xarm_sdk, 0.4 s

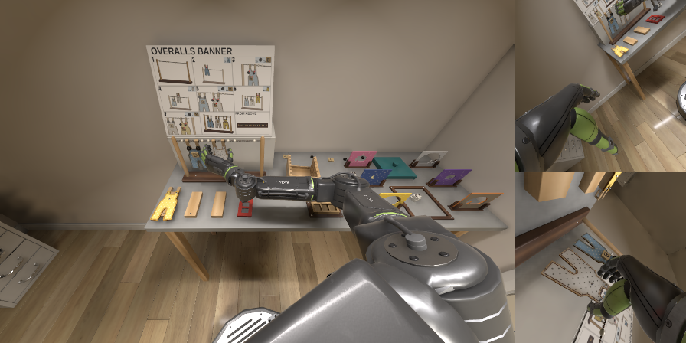R 627 -175 155, 89 -46 4, 46 89 -8, 60, tips 15 9 125, 21 85 126, 4 83 125, -13 83 122, -28 86 109. L 328 483 239, 0 -1 -100, -81 58 -1, 96, tips 15 12 123, 21 -106 124, 4 -106 125, -13 -107 122, -28 -104 102. Base. Head -30 44. Camera 93 -39 563, 62 -36 -69, -49 -87 0
right.set_servo_cartesian([626.5, -175.4, 155.3, -61.4, 84.8, -88.7])
right.set_gripper_position(527)
right.move_thumb(14.5, 9.4, 124.5)
right.move_index(21.2, 84.6, 125.5)
right.move_middle(3.7, 83.4, 125.1)
right.move_ring(-13.0, 83.5, 121.9)
right.move_little(-27.7, 85.7, 109.4)
left.set_servo_cartesian([327.8, 483.3, 238.9, -179.5, -0.3, -125.7])
left.set_gripper_position(850)
left.move_thumb(15.0, 12.0, 123.1)
left.move_index(21.1, -105.6, 124.2)
left.move_middle(4.0, -106.2, 125.3)
left.move_ring(-12.5, -106.9, 121.5)
left.move_little(-28.1, -104.4, 102.2)
base.move(0.0, 0.0, 0.0)
head.move(-29.6, 44.0)

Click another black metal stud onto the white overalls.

right.set_servo_cartesian([618.8, -171.7, 155.3, -61.5, 84.8, -88.8])
right.set_gripper_position(535)
right.move_thumb(14.6, 8.9, 124.5)
right.move_index(21.2, 83.9, 125.5)
right.move_middle(3.7, 84.5, 125.1)
right.move_ring(-12.9, 85.2, 121.8)
right.move_little(-27.5, 87.3, 109.2)
left.set_servo_cartesian([327.7, 483.4, 238.9, -179.5, -0.3, -125.7])
base.move(-0.1, 0.1, 0.0)
